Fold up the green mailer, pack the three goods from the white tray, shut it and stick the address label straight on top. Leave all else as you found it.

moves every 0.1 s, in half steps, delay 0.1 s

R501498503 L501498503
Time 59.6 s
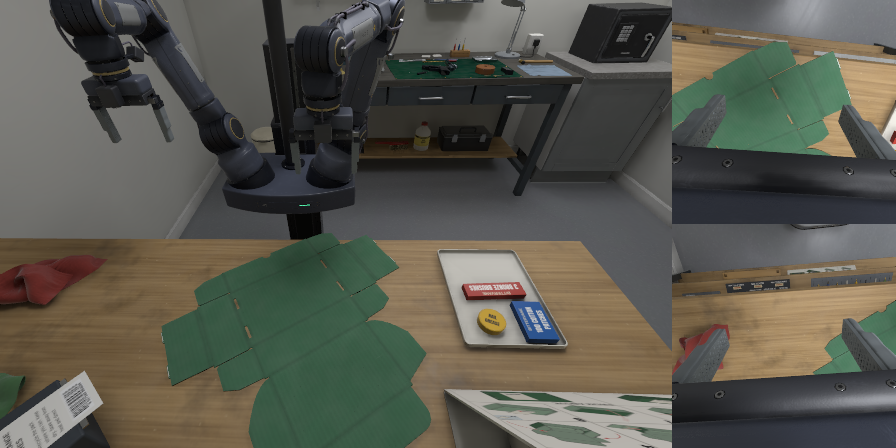C541 R387573404500600500600500499110e372524480 L489587390500600500600500499110e522523461

R501494503 L501494503
R501484503e500484500 L499484502e500484500
R501470503e500468500 L499470502e500468500
R501458503e500458500 L499458502e500458500
R501448503e499458497 L501448503e500458500
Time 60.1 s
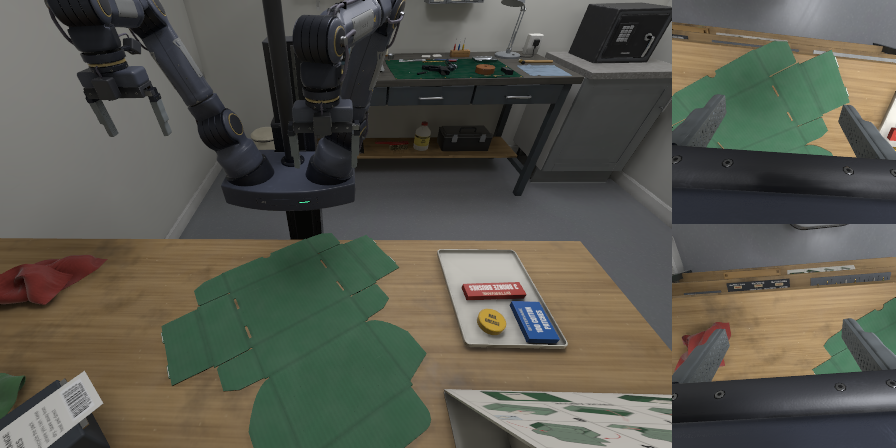C541 R387567404500600500600500499110e372518480 L489581390500600500600500499110e522518461

R499448502e499458497 L501448503e500458500
R499452502e499458497 L501452503e500458500
R502458501e501458498 L501458503e498458499
R502458501e501458498 L501458503e498458499
R501458503e500458500 L501458503e501460498
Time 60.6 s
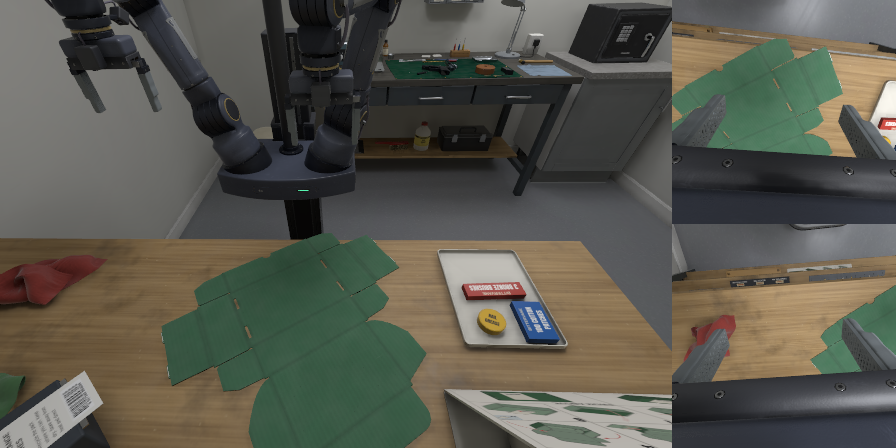C541 R387553403500600500600500499110e372507479 L489567390500600500600500499110e522506461

R501460503e500458500 L499460502e501460498
R501460503e500458500 L502460501e498458499
R501462503e500458500 L502462501e498458499
R501472503e499462502 L499472502e501462498
R501486503e499478502 Le501478498
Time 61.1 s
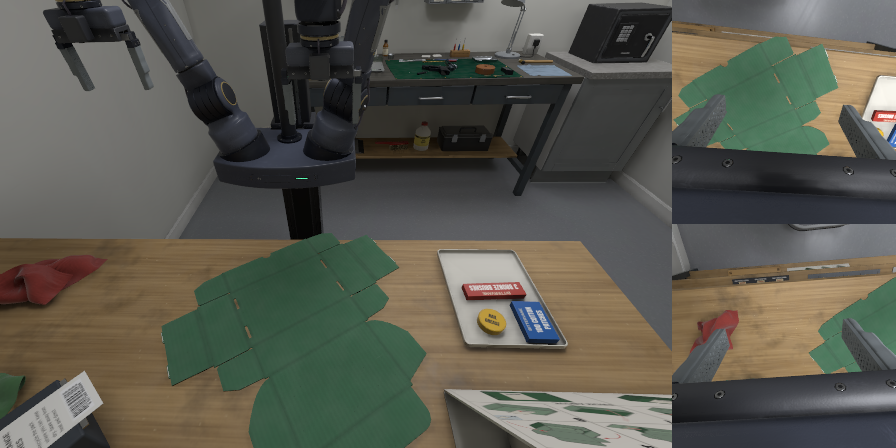C541 R387544404500600500600500499110e372495480 L489558390500600500600500499110e522495461

L501498503
hold
hold
L501496503
R501500503500498500500 L501498503500502500500
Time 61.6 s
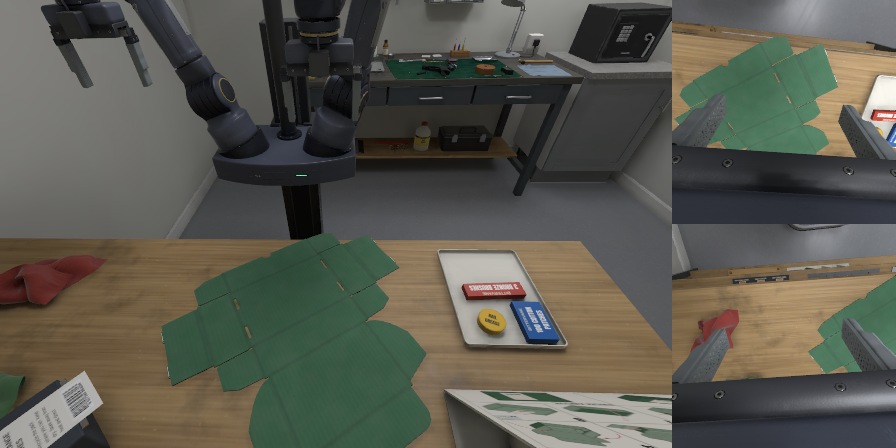C541 R387544404500600500600500499110e372495480 L489558390500600500600500499110e522494461

R509522491500476500500 L504514497500524500500
R518552478500450500500 L508536493500550500500
R525568470500434500500 L513548489500566500500
R526568471500432500500 L513548489500568500500
R526566471498432499500 L512546490498568499500
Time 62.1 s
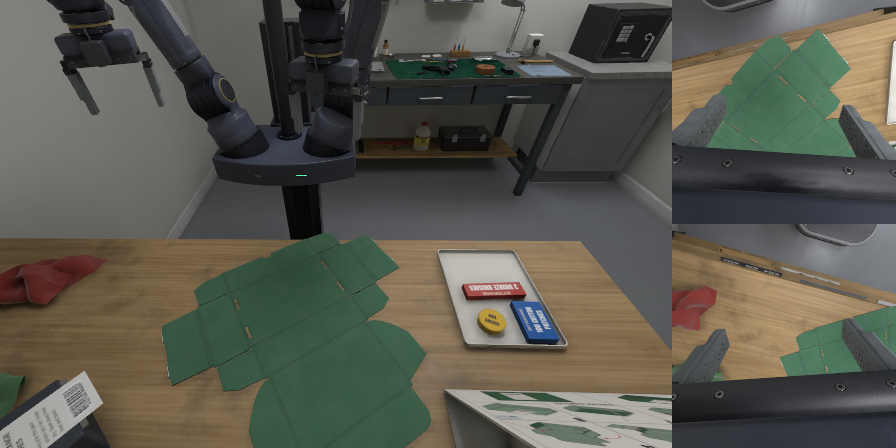C541 R393559397500600501588500548110e371495473 L492568387500600501587500450110e522495458

R526568471498430499500 L512548490497570501500
R525570470500432500500 L512550490499570502500
R525568470499432502500 L510548489500568500500
R526566471498432499500 L510546489500566500500
R526566471498432499500 L512546490498568499500
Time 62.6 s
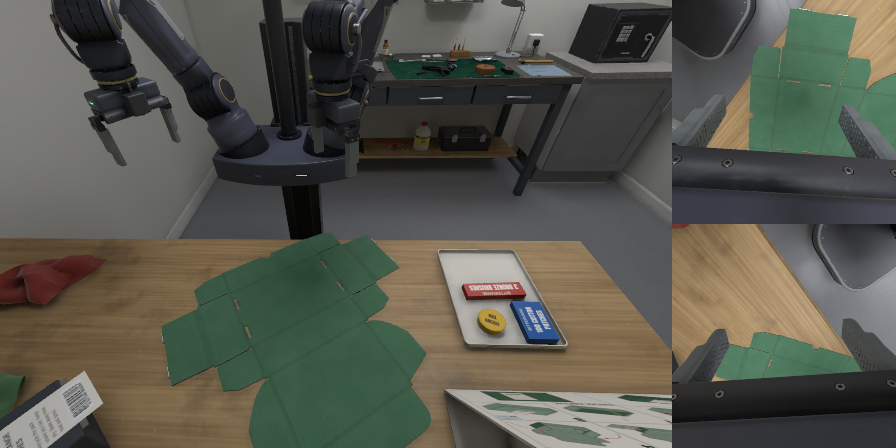C541 R400579388500600500539500592110e370498458 L494582384500600500538500407110e523497452

R524568472498432499500 L512548490498568499500
R524566472500434500500 L512546490500566500500
R516542481500458500500 L507530495500544500500
R507514495498484499500 L503510499
hold
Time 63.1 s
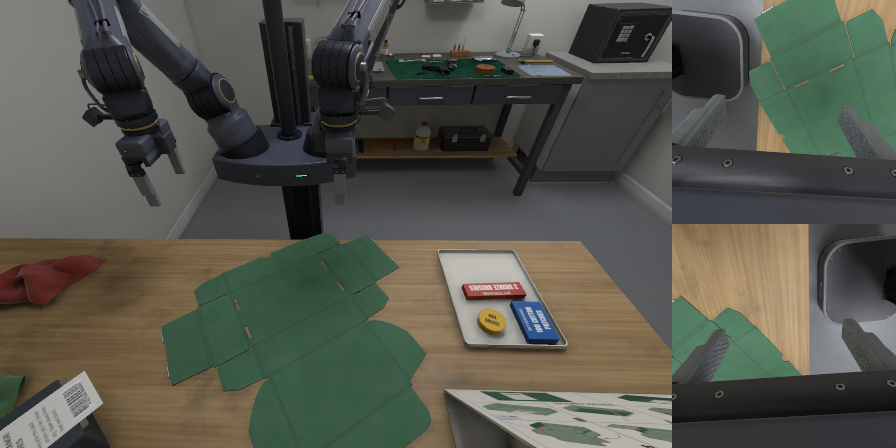C541 R404591382500600500501500600110e369503447 L496591381500600500499500400110e525499447

hold
R499498502 L500498500500500500500
hold
hold
hold
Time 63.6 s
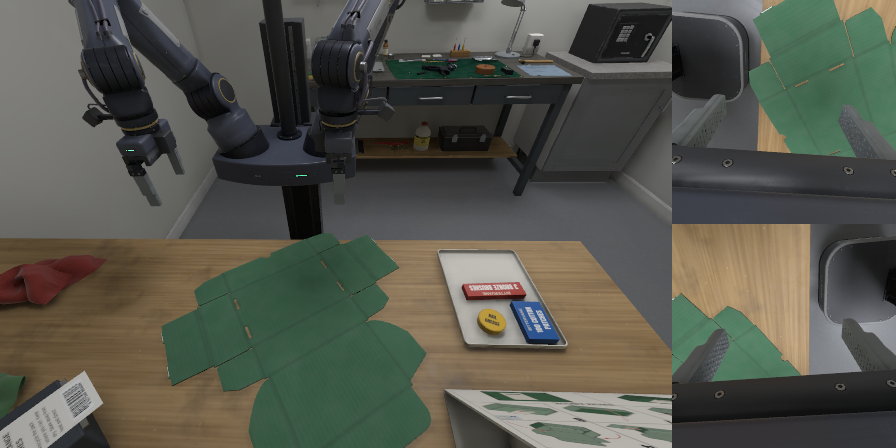C541 R404591382500600500501500600110e369503447 L496591381500600500499500400110e525499447

hold
B502502500
B509510498
R502498501 B519522496
B527532494
B531537494
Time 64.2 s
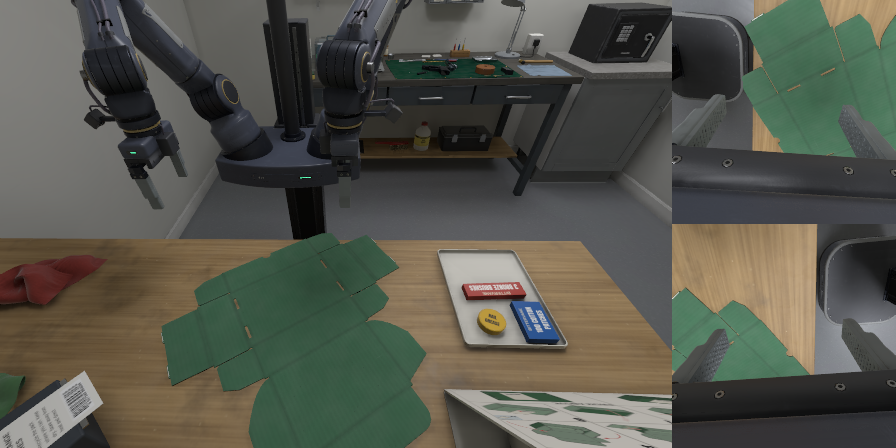C541 R411590376501600500502500600110e377503440 L503590374500600500498500400110e533500439

B531536494
B526529494
B515517496
hold
hold
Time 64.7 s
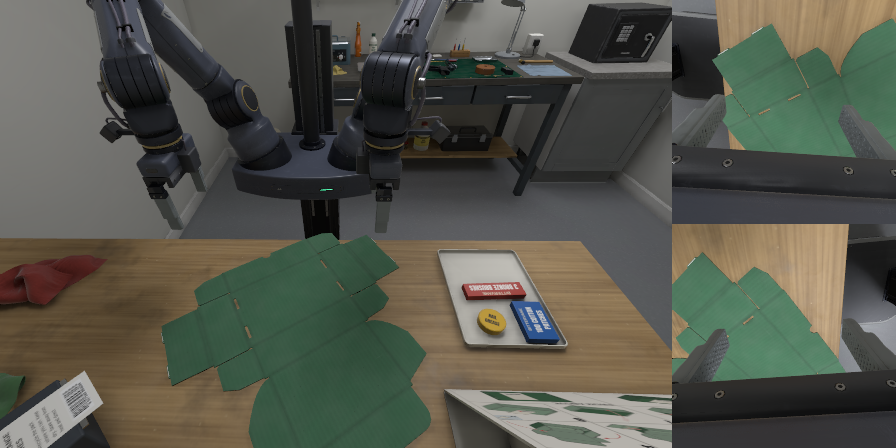C541 R422590365500600500503500600110e388503431 L515591361500600500496500400110e544499427

hold
R501500498
hold
hold
hold
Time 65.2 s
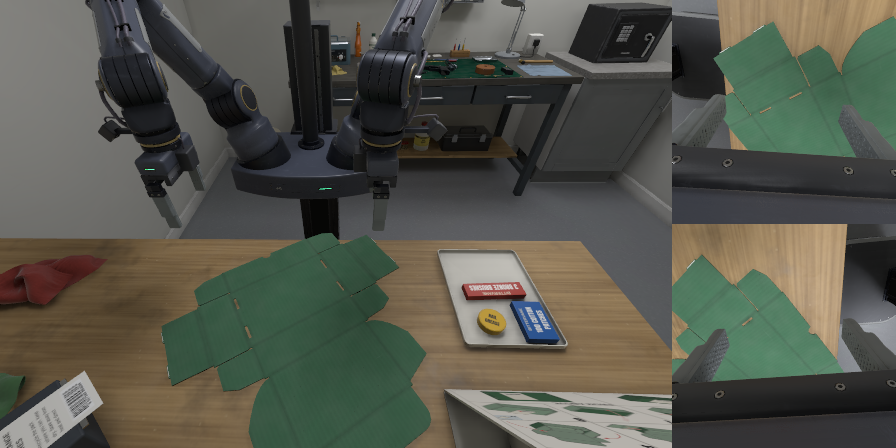C541 R421590365500600500503500600110e388503431 L514591362500600500496500400110e544499427

L500498504
hold
hold
R490544479500484500460 L507544495500484500460
R482590457500468500460 L515590488500468500460
R479610444500462500460 L518608482500462500460
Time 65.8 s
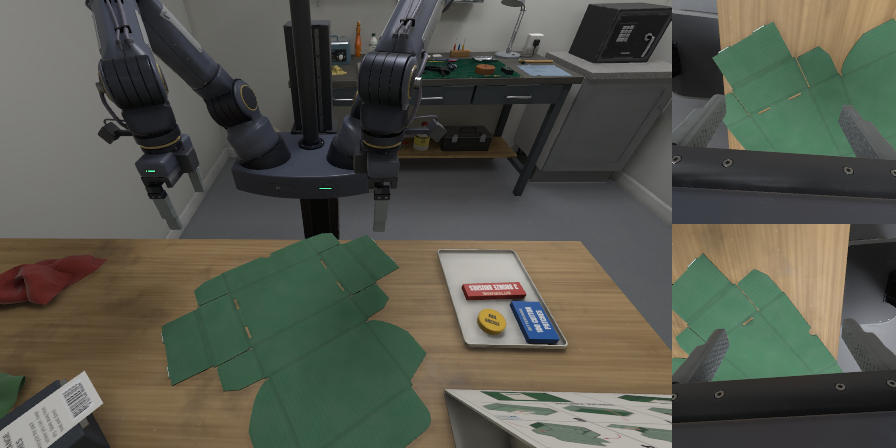C541 R420597362500600500495500600109e387508423 L515597361500600500505500400108e543502422

R480604447500462500460 L516604486500462500460
R480602451497462501460 L517602489498462499460
R478604451497462501460 L518602487497462501460
R479604449498462499460 L516602486499462502460
R480600451500464500460 L516600486500464500460
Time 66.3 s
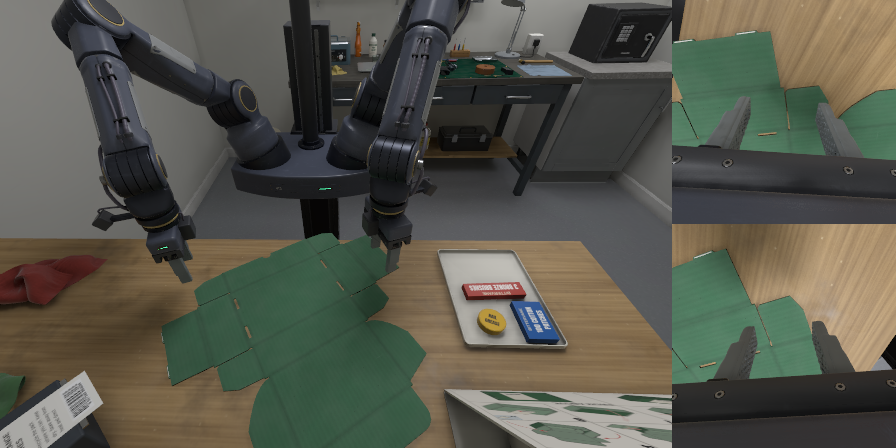C541 R414626347500600500460500592039e384527404 L520627356500600500540500409048e540512405

R488570471499478502469 L511570492498480499460
R497542494 L504542500
R501522503 L500522504
R501516503 L499514502500500500500
L500510500
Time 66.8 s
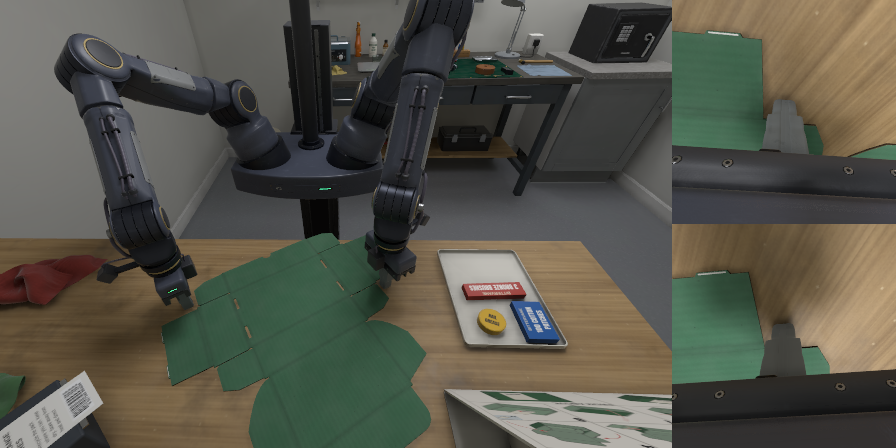C541 R412641342500600500448500585000e384535398 L521641355500600499552499414000e537518398

hold
hold
R509504500 L495506502
R516500499500502500500 L489502503
R518500505498506499500 L488500496499504502500
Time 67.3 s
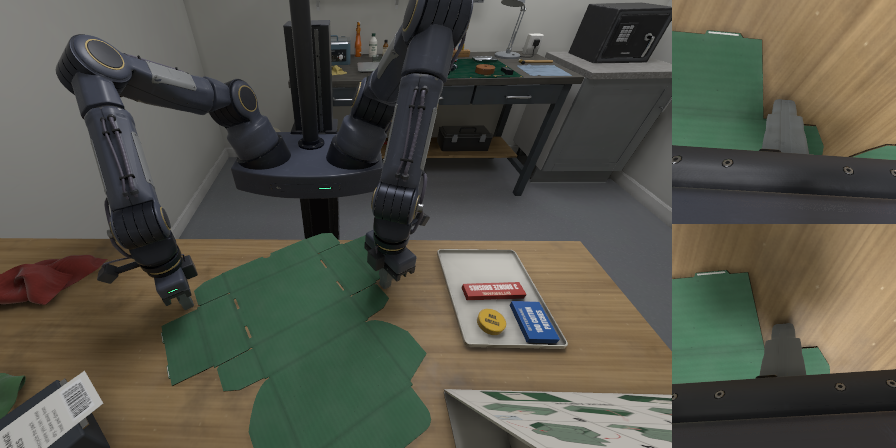C541 R414641342500600500449500586000e385535398 L521641355501600500552500414000e537519398

R513500518498510499500 L489500487499510502500
R507500539501518498500 L493500469500520500500
R503500555501526498500 L496500455500526500500
R506500566501532498500 L495500444499532502500
R510500573501536498500e500468522 L494500434496536503500
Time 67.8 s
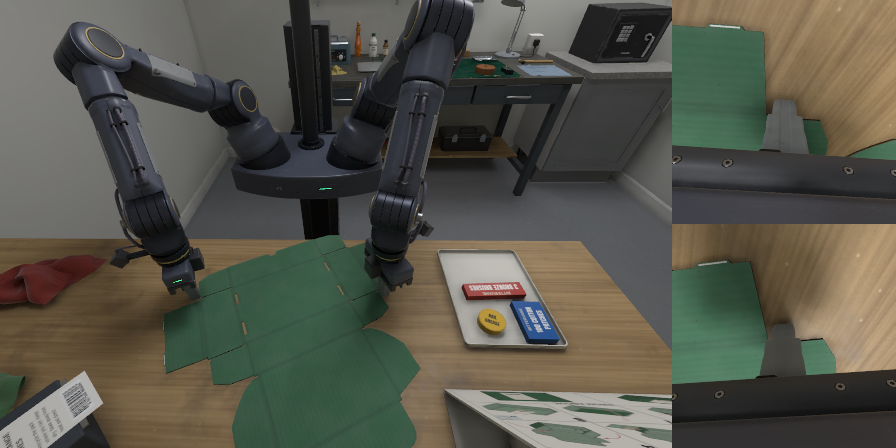C541 R414641351500600499465500594000e385529401 L520641346500600501535501406000e538524394

R515500575500538500500e504468522 L488500435497538501500
R516500574500538500500e512468520 L485500438498538499500
R518500566501534498500 L482500443498534499500
R519500555503530499500 L481500450497530501500
R515500541503522499500 L484500465499522502500
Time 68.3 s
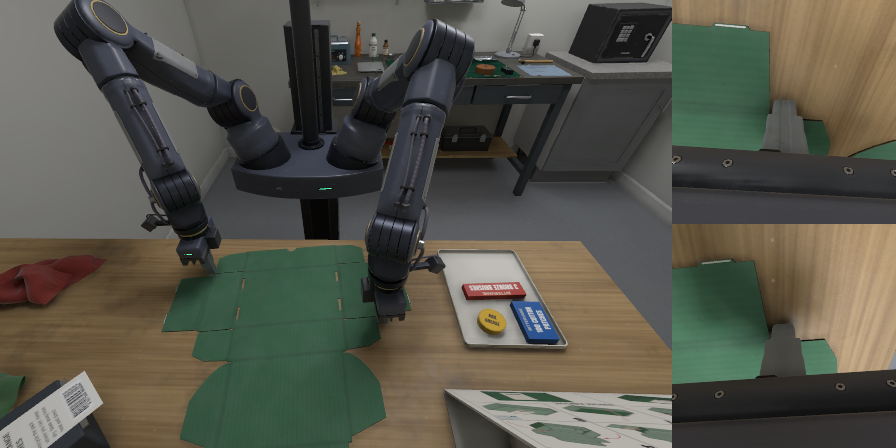C541 R418641369500600500498500600000e388520407 L516641329500600500502500400000e538533387

R511500526500512500500 L492500480499512502500
R507500517500506500500 L494500490498506499500
L498500499498502499500
L499500502
R500500500
R499496502 L499496502
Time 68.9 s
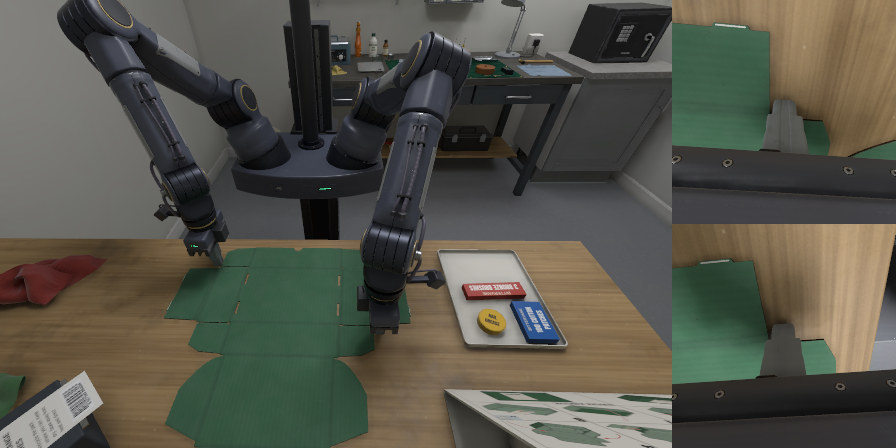C541 R420641372500600500503500600000e390519408 L515641326500600500496500400000e537536386

R500470504 L503478499
R504446509498500499540 L504458497500500500540
R531456509497500501540 L488456501500500500540
R558484505497500501540 L470470505500500500540
R572500499498500499540 L457488509500500500540
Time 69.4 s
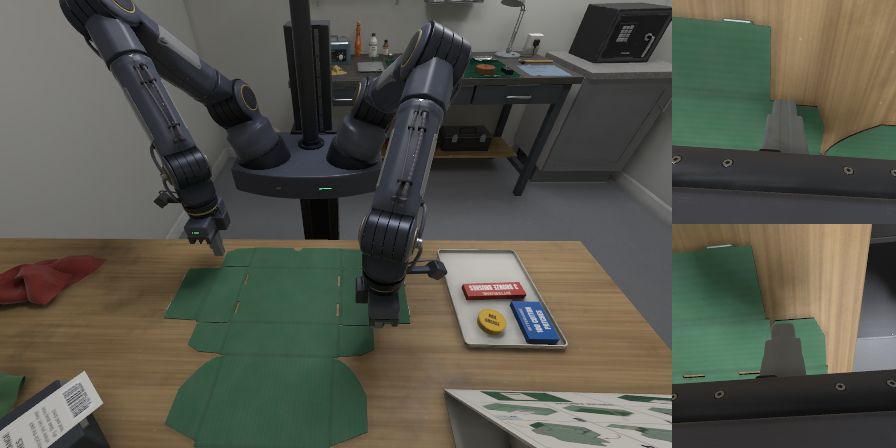C541 R428633374500600498503502600011e392514411 L511633326500600500496500400009e536532388

R574504500498500499540 L452500514500500500540
R573504502497500501540 L449504516500500500540
R573506502497500501540 L449506516500500500540
R572506499498500499540 L451506515500500500540
R573504497498500499540 L449506516499500502540
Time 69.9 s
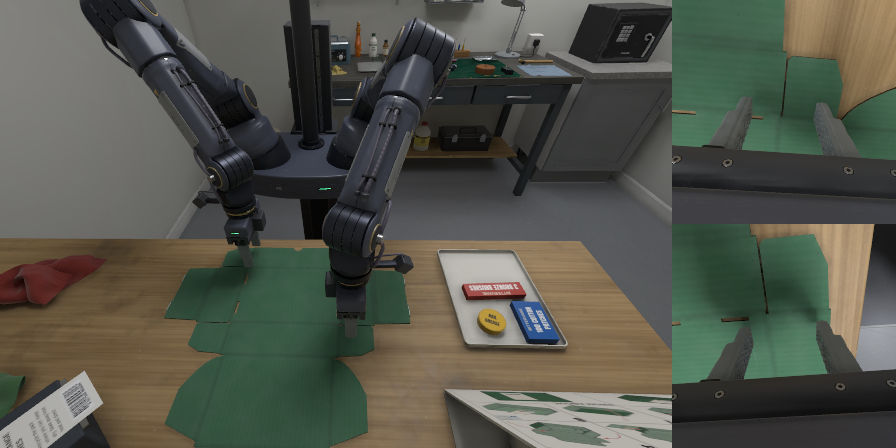C541 R446634373500600497503503600076e406515404 L498634330500600500496500400074e528531387

R574504500498500499535 L449504516499498502536
R569506502 L451506515
R542504501498498499500 L470520509500500500500
L491532504
R501498503498500499500 L499534502
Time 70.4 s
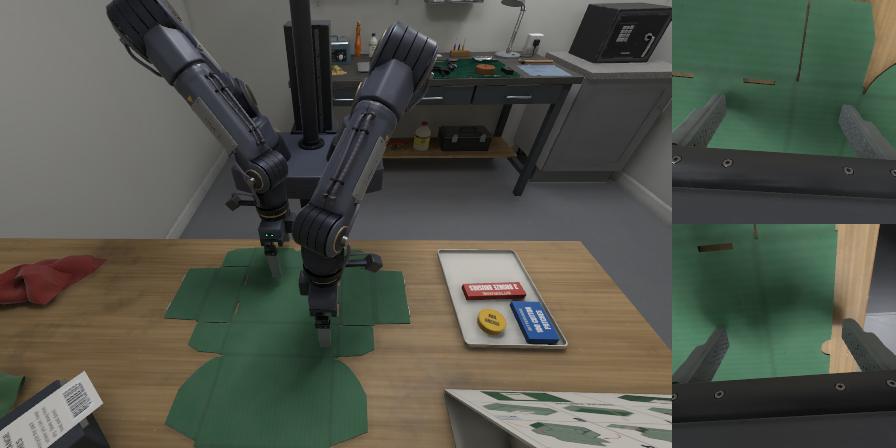C541 R460636373500600495503505600110e416518401 L489639332500600500497500400110e523533386

L499526502
L501520503
hold
hold
hold
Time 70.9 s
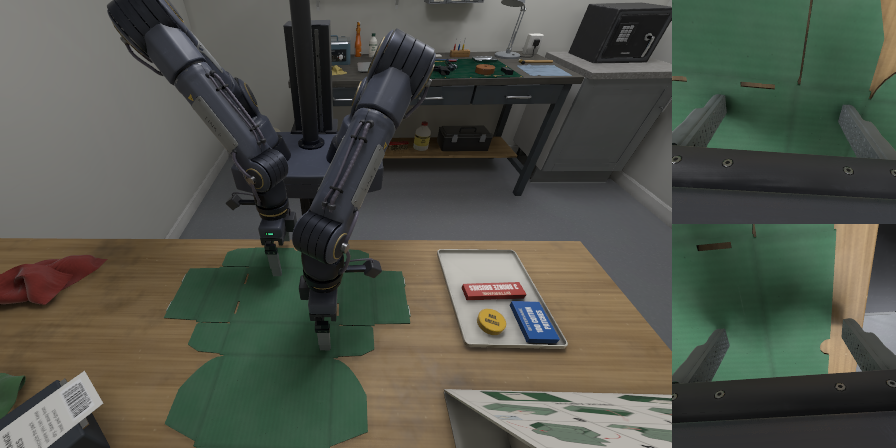C541 R460636373500600495503505600110e416517401 L489640332500600500497500400110e522534385

R501512498 L502520505500502500500
R499526497 L500520509
R500524500 L502520510500504500500
R500514500
R500506496
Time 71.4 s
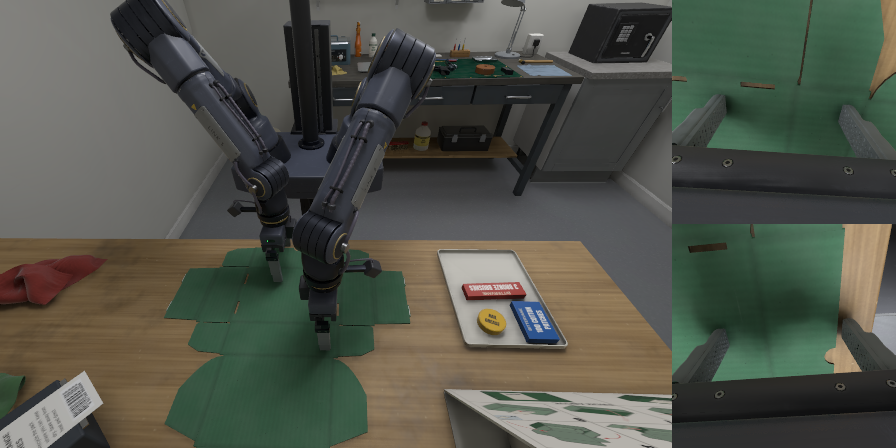C541 R460640372500600495503505600110e417520398 L489640332500600500497500400110e522534385

R499504488
R498504481
R498502481497500501500
R499490479
R501480480
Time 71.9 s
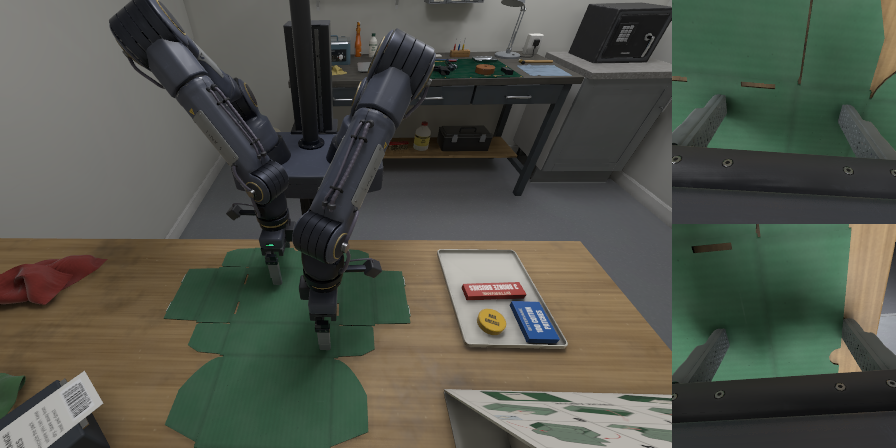C541 R459640371499600498503502600110e416522397 L489640332500600500497500400109e522534385

R504472484
R505470482 L500520509
R504468479
R505472482
R505490503490504497500
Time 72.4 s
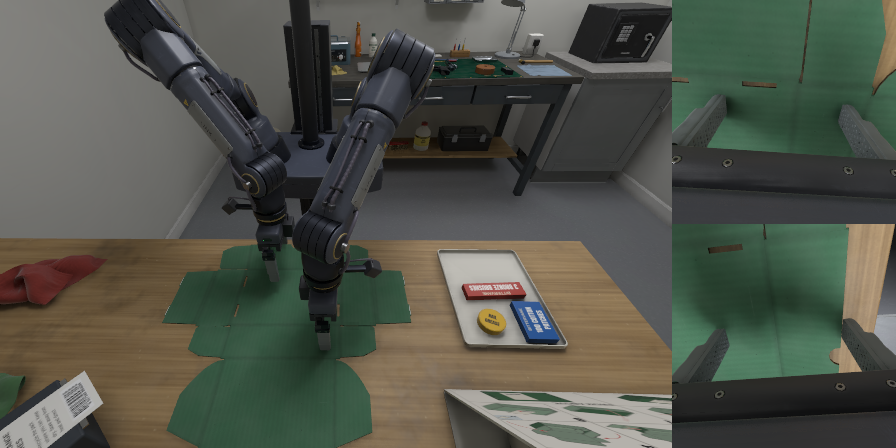C541 R459634369499600497502503600110e414519400 L489640332500600500497500400109e522534385

R506510528488504498500
R503524529489502499500
R501530512494500499500
R500522504496500500500
hold
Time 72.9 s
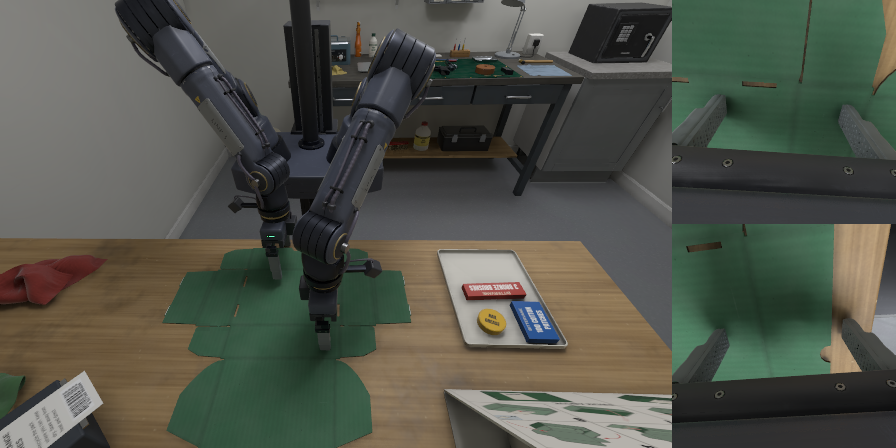C541 R460639372500599490503510599110e420517400 L489640332500600500497500400109e522534385

hold
hold
R498500486498496499500
R497496471496494500500
R495486470493496501500
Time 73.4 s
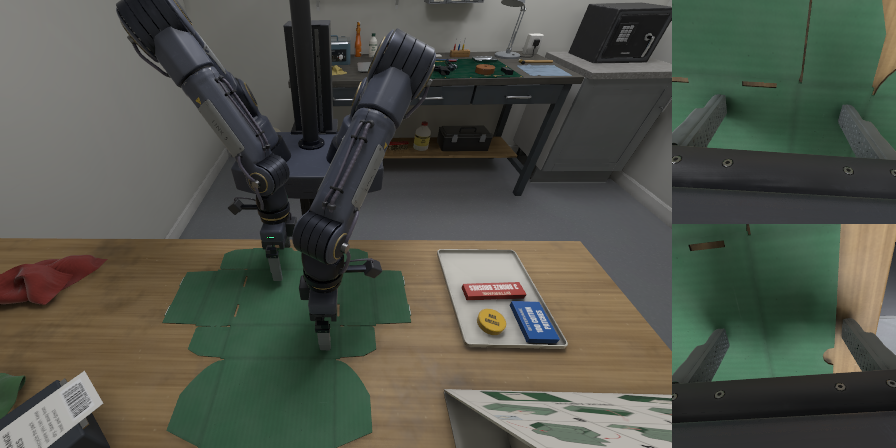C541 R460639370500599488501512599110e419518400 L489640332500600500497500400109e522534385

R498472481490500502500
R500456478485500499500
R503448472479500498500
R502444461473502500500e503466538
R505444455471502499481e507468535
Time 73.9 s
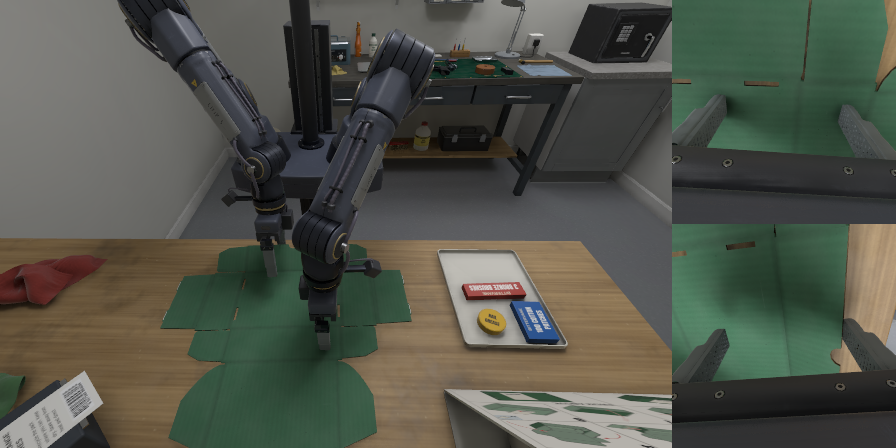C541 R459629365499597476500524597110e419511407 L489640332500600500496500400110e522535385

R504460457474502498500 L499520506500500500500
R503476463479502498462 L501520503
R503490468485502499500
R501502467491500500460 L501520503
R500516464498500499460
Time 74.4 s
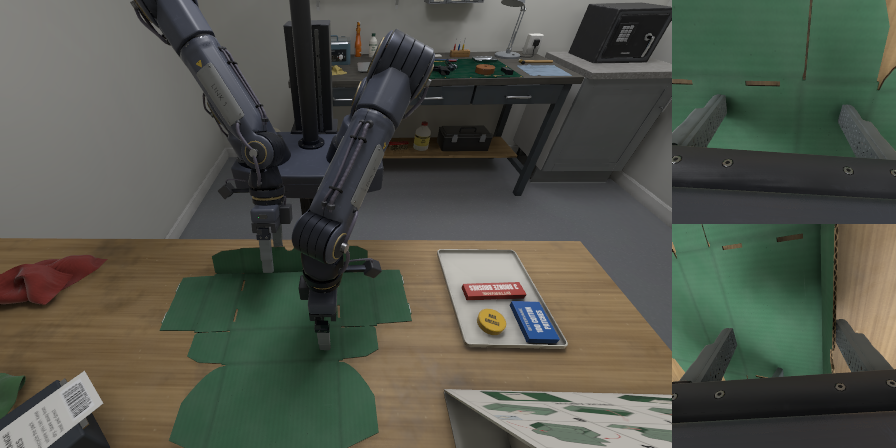C541 R460624356500593463500537593073e421508410 L489640332500600500497500400109e522535385

R499528463507502499460
R498544465520502501470
R498552470529500501500 L501520503500500500500
R497534480521500499500
R496516498509502500500
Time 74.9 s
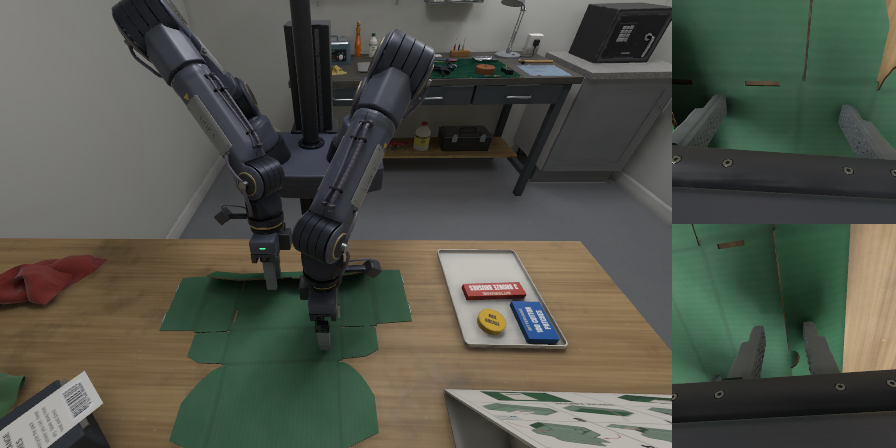C541 R460631350500598480500520598036e416520398 L489640332500600500497500400109e522535385

R496494516507502499500
R496470538513500500500
R497462557517500502500
R496466565515500501528
R478462565
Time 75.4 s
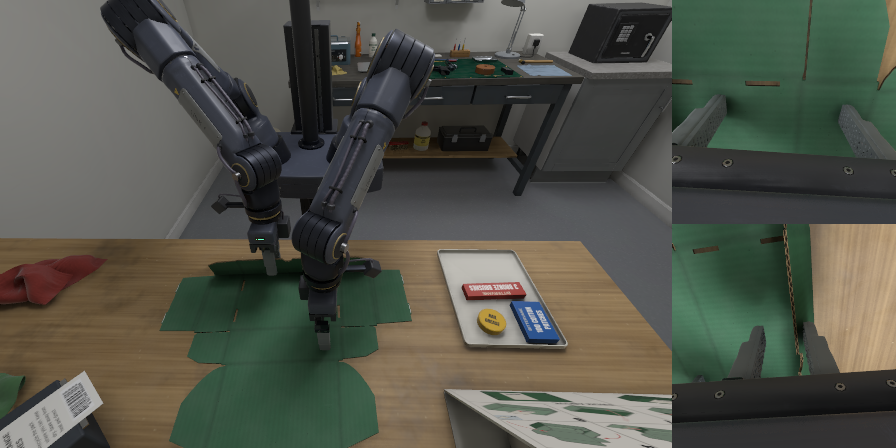C541 R459625361500600491500509600036e412516402 L489640332500600500497500400109e522534385

R455456565
R436468573
R425488580500500500500
R418500584498500499500
R424512578497500501500
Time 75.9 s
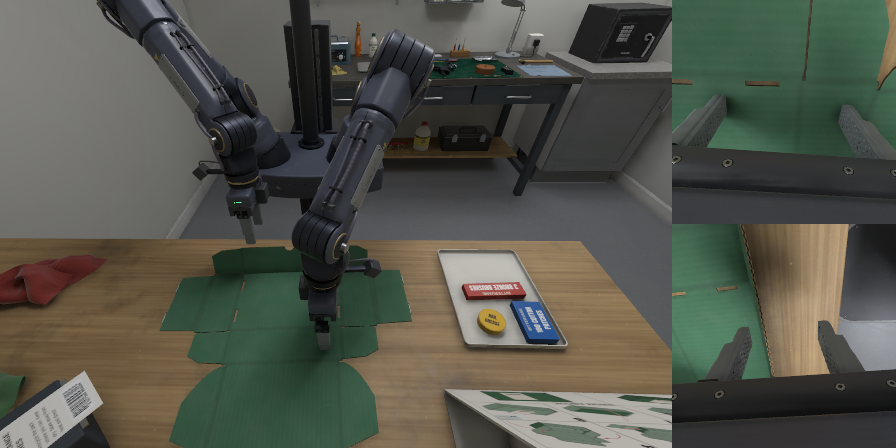C541 R442619381500600491501509600064e399504420 L489640332500600500497500400109e522534385

R446548557
R474578529499500502500
R492556512500500500500
R498516504
R499500502
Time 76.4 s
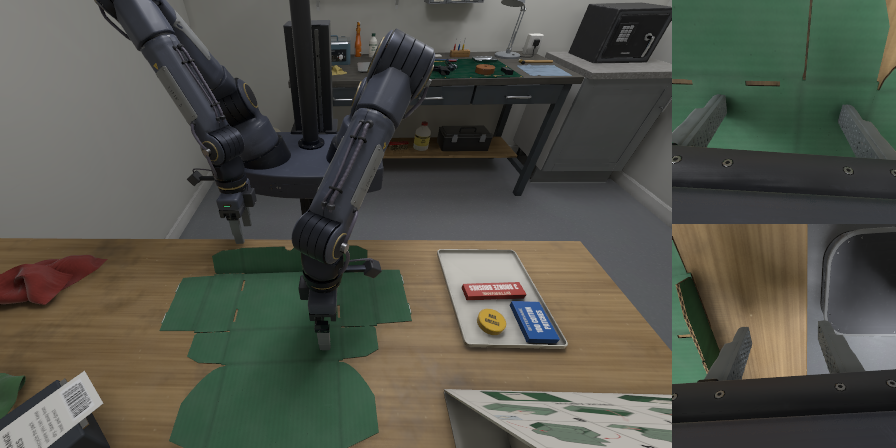C541 R434631389500599490501510599064e400506418 L489640332500600500497500400109e522534385

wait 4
R502500501
hold
hold
R500500500
hold
R497510494500498500500
R489530483500494500500
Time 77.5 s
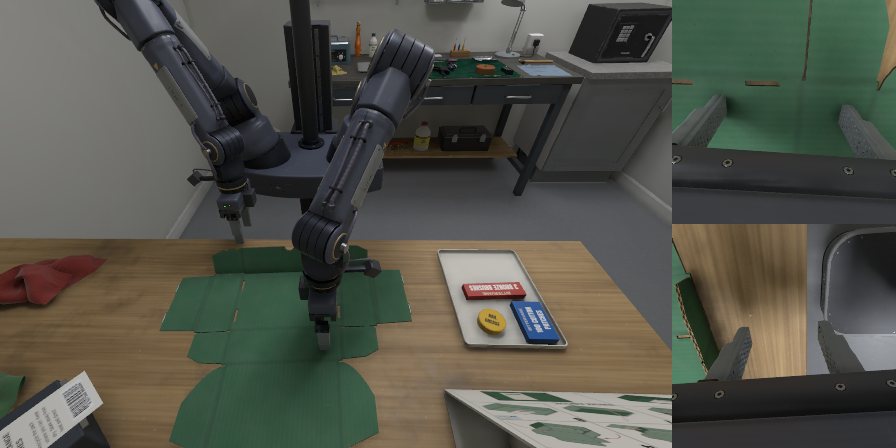C541 R434631389500599490500510599064e400506417 L489640332500600500497500400109e522535385

R476538472500492500500
R461534466
R458522456
R467510442
R487502435
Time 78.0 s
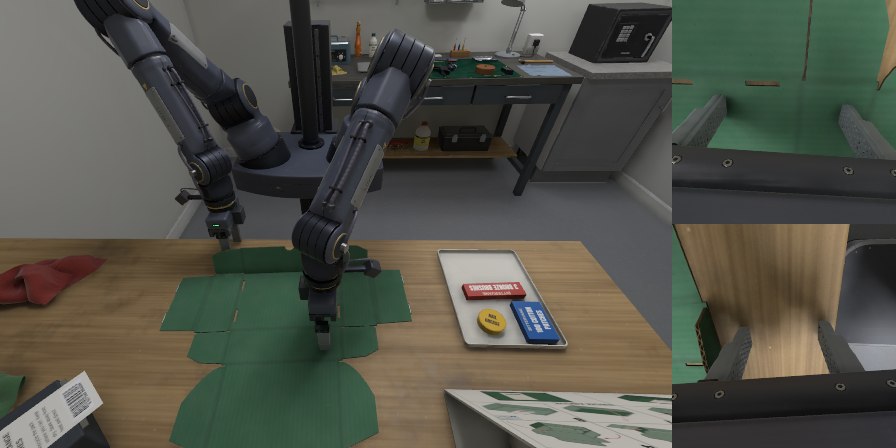C541 R425639377501600490496510599064e395514410 L489640332500600500497500400109e522534385

R504498430
R526498437
R545496447
R561490464e529514474
R569486484e534506482
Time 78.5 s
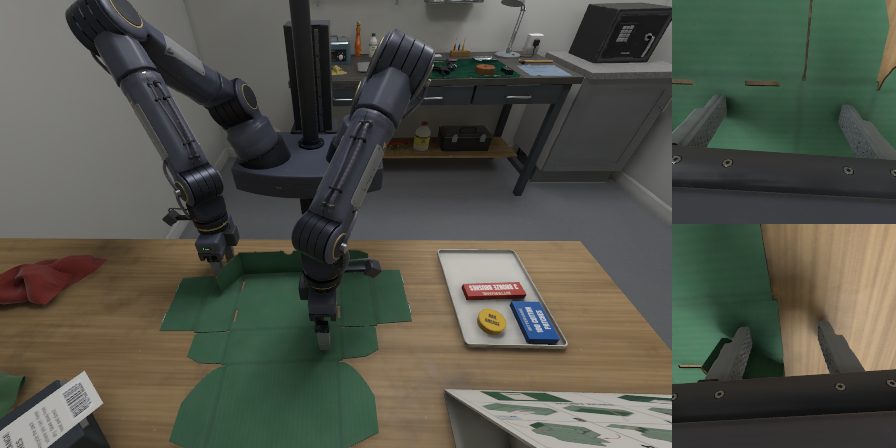C541 R431639362500600490497510599064e398520403 L489640332500600500497500400109e522534385

R570486504e540496492
R565486527e540488501
R549486527e529488504
R523490507e513494500
R507496495500500500460e502502496
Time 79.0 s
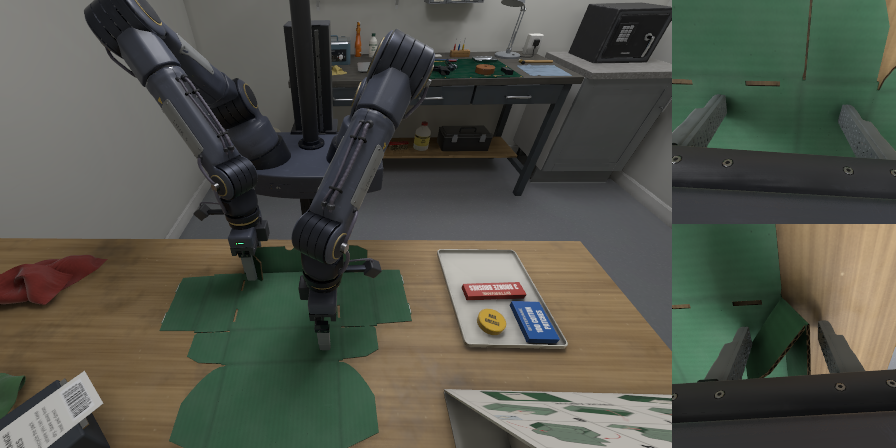C541 R447635365500599490497510599064e406518402 L489640332500600500497500400109e522534385

R502500496500500500460
R500500500498500499460
hold
R499498502500500500460
R500500500502500501461
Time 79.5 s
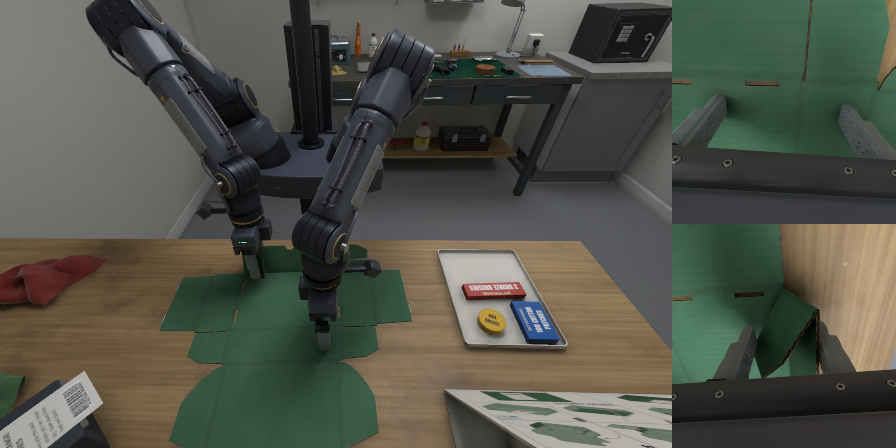C541 R447635364500599489497511599040e406518402 L489640332500600500497500400109e522534385

R500500500
R500500500500500500500
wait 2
R499500502500500500540
R499500502500500500540
R499500502500500500540
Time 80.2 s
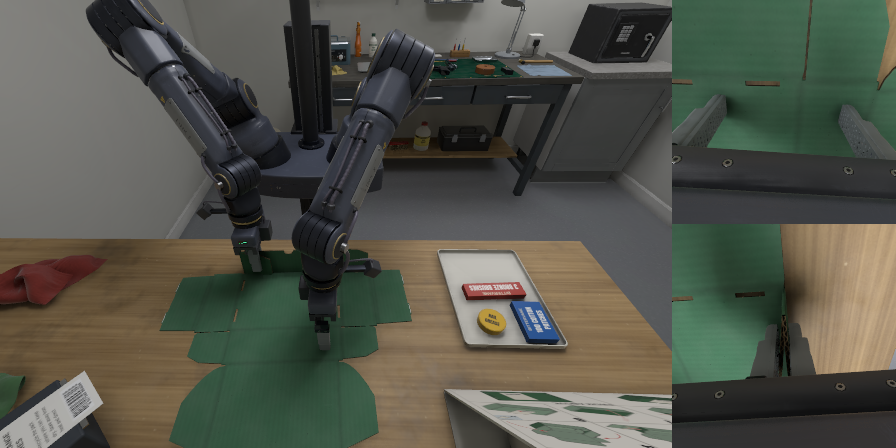C541 R447635364500599489497511599010e406518402 L489640332500600500497500400109e522534385

R499500502500500500540
R502500501500500500540
hold
hold
R499498502
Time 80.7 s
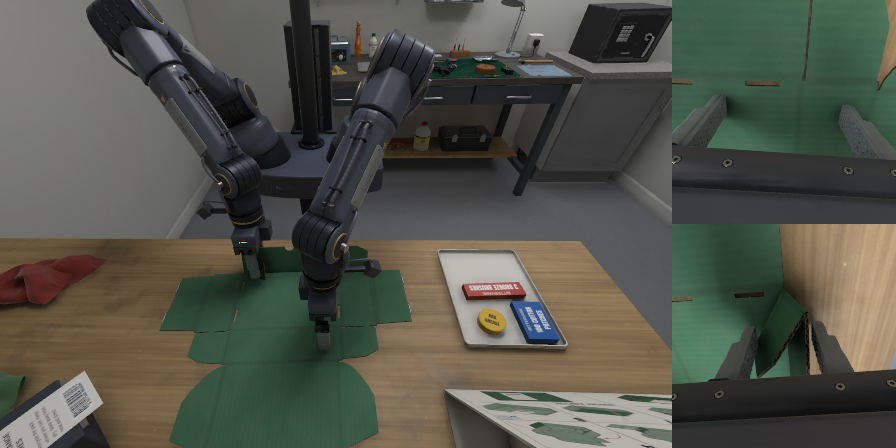C541 R447635364500599489497511599064e406518402 L489640332500600500497500400109e522534385

R484484496
R460460486
R450436483
R460422491
R470434480503514499540
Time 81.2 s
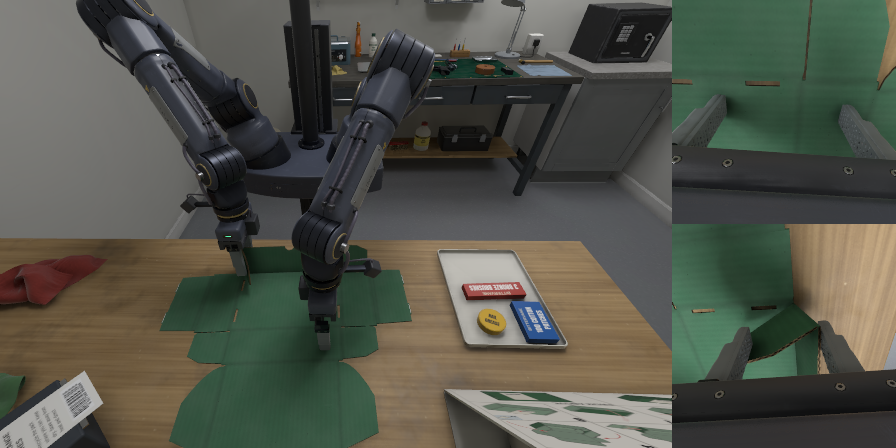C541 R439625361500599489497511599064e398513410 L489640332500600500497500400109e522534385

R476468454504542497540
R479494433505562496540
R479502426505568494540
R480506429505568494530
R483510428505568496500
